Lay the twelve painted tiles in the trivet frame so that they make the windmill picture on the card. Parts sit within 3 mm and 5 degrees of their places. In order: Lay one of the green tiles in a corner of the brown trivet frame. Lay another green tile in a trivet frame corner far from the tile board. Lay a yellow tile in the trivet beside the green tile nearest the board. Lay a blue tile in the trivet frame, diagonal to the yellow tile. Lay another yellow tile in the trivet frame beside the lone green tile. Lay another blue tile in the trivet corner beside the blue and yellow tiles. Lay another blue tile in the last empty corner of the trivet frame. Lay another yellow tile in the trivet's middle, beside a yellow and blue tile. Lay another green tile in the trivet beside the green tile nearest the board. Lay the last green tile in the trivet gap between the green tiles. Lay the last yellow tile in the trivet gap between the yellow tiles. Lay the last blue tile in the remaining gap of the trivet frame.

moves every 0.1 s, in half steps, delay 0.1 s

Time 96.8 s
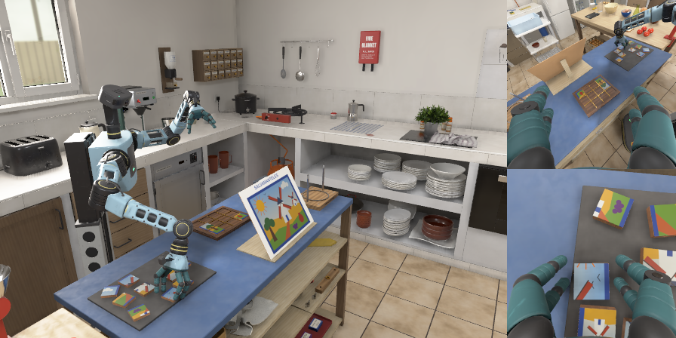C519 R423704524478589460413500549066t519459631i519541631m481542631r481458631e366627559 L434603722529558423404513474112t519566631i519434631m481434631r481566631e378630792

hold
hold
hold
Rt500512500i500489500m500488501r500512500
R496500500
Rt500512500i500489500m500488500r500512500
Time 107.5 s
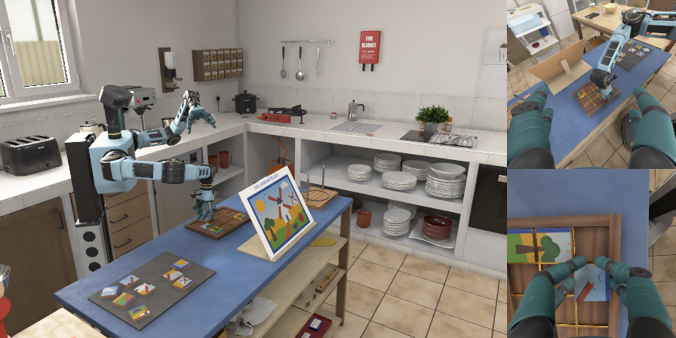C519 R437701664489597479422504562010t519486629i519512628m481534631r481468631e417624608 L434603723529557423404513474112t519566631i519434631m481434631r481566631e378630792

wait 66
R495502496t500498500i500502500m500488498r500514497
Rt500489502i500512503m500495499r500505499
Rt500478503i500524504m500504500r500495500
R496500498t500476502i500527503m500507500r500491500
R496496498m500508500r500491500
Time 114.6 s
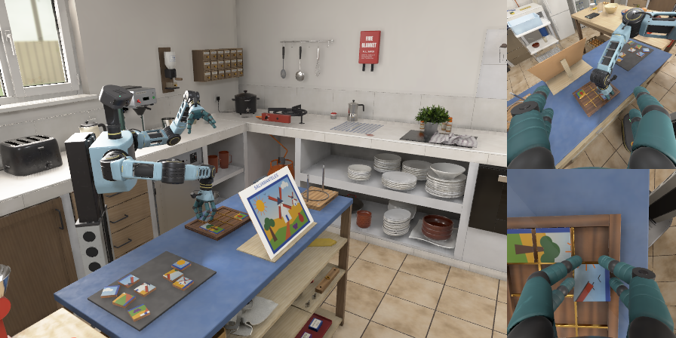C519 R437701664488597479422504562029t519476631i519521630m481535631r481466631e417624608 L434603723529557423404513474112t519566631i519434631m481434631r481566631e378630792

R499490498
R498482497m500503500r500497500
R498476492500498500500
R497468479500492500500
R498460460499484503500i500501500
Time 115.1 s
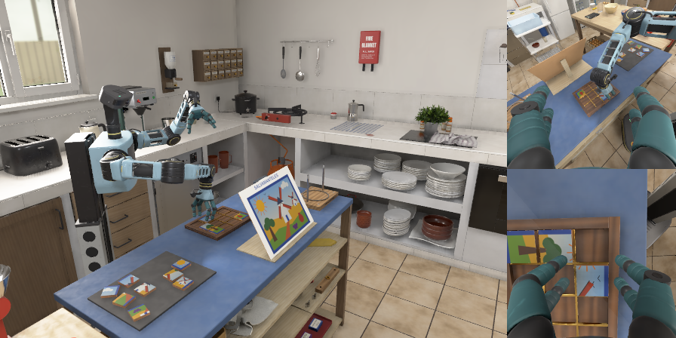C519 R436699663488597479422504562065t519459631i519541631m481542631r481458631e416622606 L434603723529557423404513474112t519566631i519434631m481434631r481566631e378630792

R497458430498474504500
R497458401496464505500
R496466380493456504500
R495472370493452504500
R496480367493450504500
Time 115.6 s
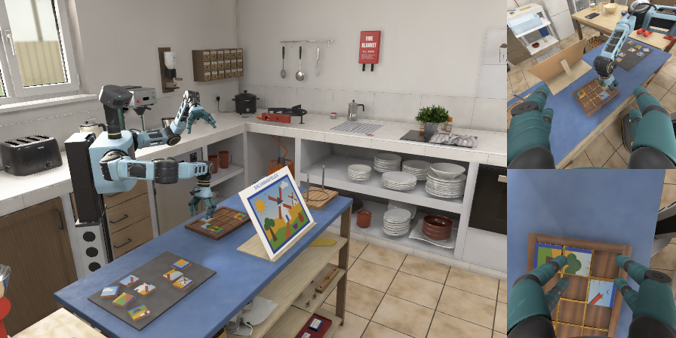C519 R436691647492596475410504544066t519459631i519541631m481542631r481458631e409618591 L434603723529557423404513474112t519566631i519434631m481434631r481566631e378630792

R496486367493450504500e435490413
R496490367491450505500
R497494369490450503500
R495498370490450503500
R495500370491450500500
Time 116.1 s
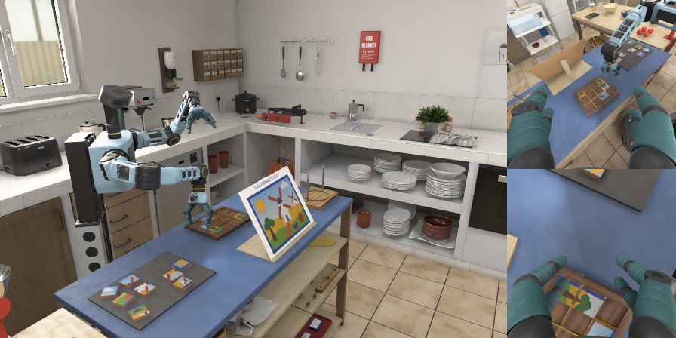C519 R436689621499595469401503511066t519459631i519541631m481542631r481458631e394618574 L434603722529557423404513474112t519566631i519434631m481434631r481566631e378630792

R494502368491450500500
R495502370491450500500
R495504370490450499500
R495506370490450499500
R493508370490450499500
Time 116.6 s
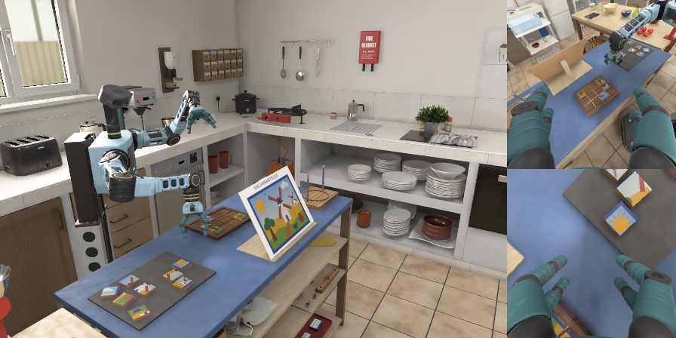C519 R436689598509594467402502480066t519459631i519541631m481542631r481458631e378622563 L434603722529557423404513474112t519566631i519434631m481434631r481566631e378630792

R493510370490450499500
R493512370491450496500e393534485
R493514370491450496500
R491516371491450496500
R491518371491450496500
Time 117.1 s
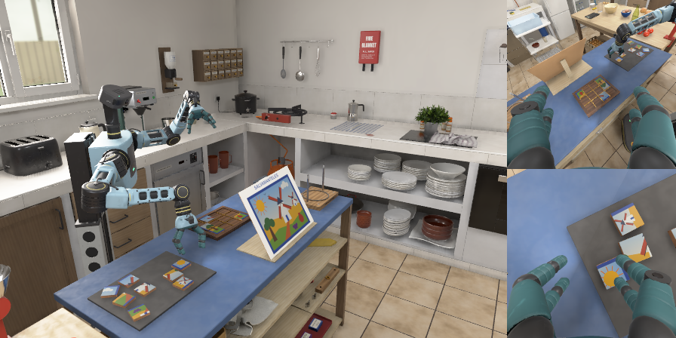C519 R436691572521592468414501448066t519459631i519541631m481542631r481458631e356628558 L434603722529557423404513474112t519566631i519434631m481434631r481566631e378630792

R491522371492450493500e425516506
R492526376492452493500e439514507
R493526394494460494500e457510506
R492524417494468494500e472504504
R493520444495480496500e488504502
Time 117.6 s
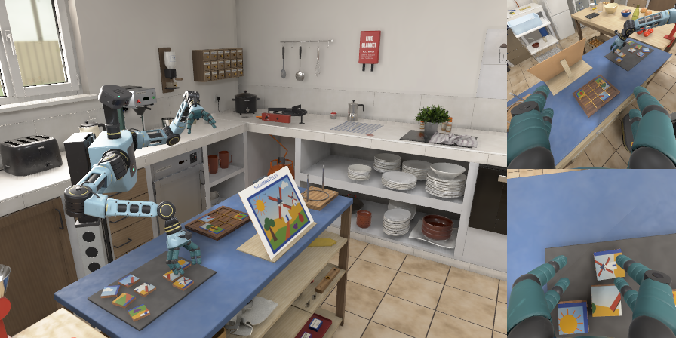C519 R435697547534590473437501422066t519459631i519541631m481542631r481458631e340632559 L434603722529557423404514474112t519566631i519434631m481434631r481566631e378630792

R495518464496488498500
R496514481
R498510492499496498500
hold
hold
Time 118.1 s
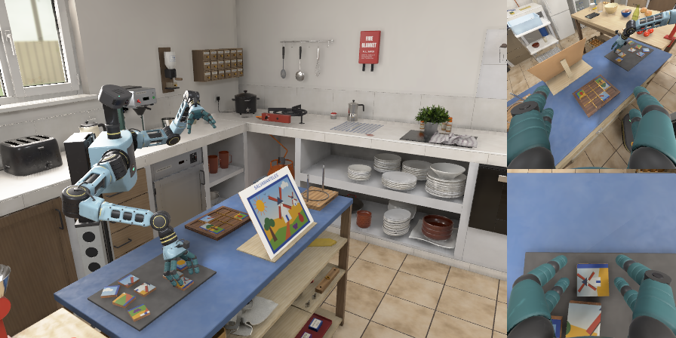C519 R435700540538589475444500417066t519459631i519541631m481542631r481458631e340632559 L434603722529557423404513474112t519566631i519434631m481434631r481566631e378630792

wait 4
R498498504
hold
hold
hold
R498506501
R497514502
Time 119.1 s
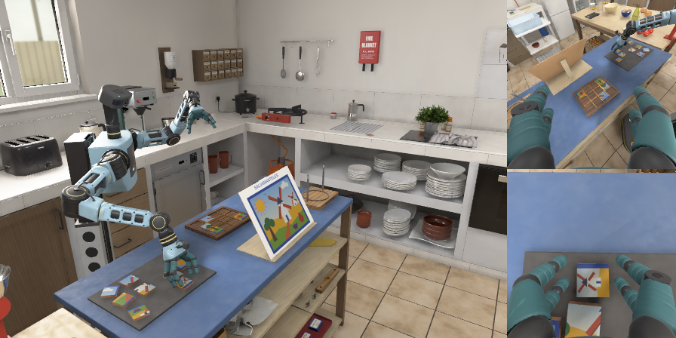C519 R435701541538589475444500417066t519459631i519541631m481542631r481458631e340632559 L434603722529557423404513474112t519566631i519434631m481434631r481566631e378630792

R497520502
R497518502
R498514501
R498508501
hold
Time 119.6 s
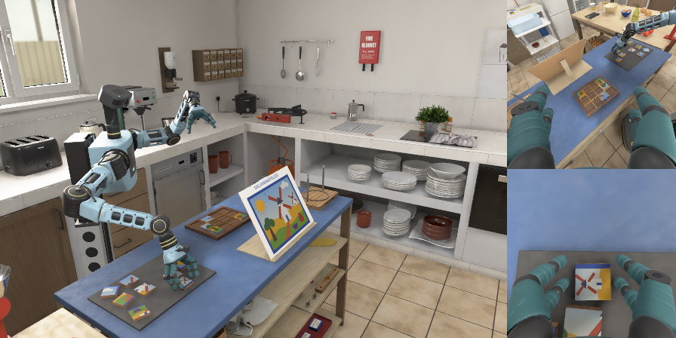C519 R434704541538589475444500417066t519459631i519541631m481542631r481458631e340632559 L434603722529558423404513474112t519566631i519434631m481434631r481566631e378630792

Rm500499500
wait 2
Rt500512500i500488500m500488500r500512500
R499500498
Rt500512500i500488500m500488500
Rt500512500i500488500m500488500r500512500
